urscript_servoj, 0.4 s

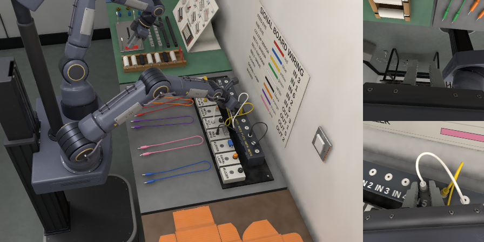R joints -24 72 -15 56 -4 13 -2, 751 48 93, 66 27 -70, 38 -92 1, 22. L joints 13 21 -10 92 -25 94 -12, 320 404 217, -56 0 -83, 1 -100 0, 22. Torso joints 521. Base. Camera 213 -1123 1328, 16 66 -73, 98 -21 3
servoj([-0.4261, 1.2647, -0.2692, 0.9796, -0.0661, 0.2323, -0.0328]) # right
rq_move(205) # right
servoj([0.2263, 0.3733, -0.1771, 1.6051, -0.4375, 1.6344, -0.2146]) # left
rq_move(204) # left
set_torso([0.521])
set_base([0.000, 0.000, 0.0000])

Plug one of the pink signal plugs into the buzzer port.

servoj([-0.4390, 1.2247, -0.2714, 1.0001, -0.0599, 0.3160, -0.0229]) # right
set_base([0.000, 0.000, -0.0001])
